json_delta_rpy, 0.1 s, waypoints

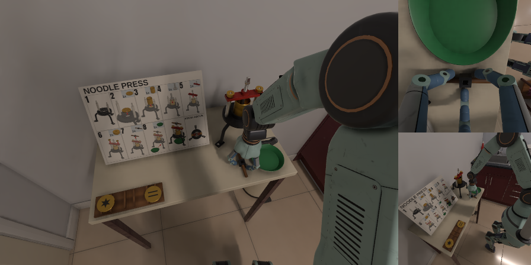R 411 43 17, 0 0 -100, -94 35 0, 44, tips 0 -30 146, 26 15 146, -26 15 146. Base. Camera 49 210 653, 62 0 -78, 0 -100 0

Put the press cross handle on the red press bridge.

{"arm": {"position": {"x": -0.1, "y": 0.0, "z": 0.1}, "rotation": {"roll": 0.2, "pitch": -0.4, "yaw": -0.2}, "grip": 0.25, "thumb": {"thumb_x": 0.0, "thumb_y": 4.0, "thumb_z": 0.0}, "index": {"index_x": -4.0, "index_y": -2.0, "index_z": 0.0}, "middle": {"middle_x": 4.0, "middle_y": -2.0, "middle_z": 0.0}}, "base": {"forward": 0.5, "left": 0.2, "turn_left": 0.0}}
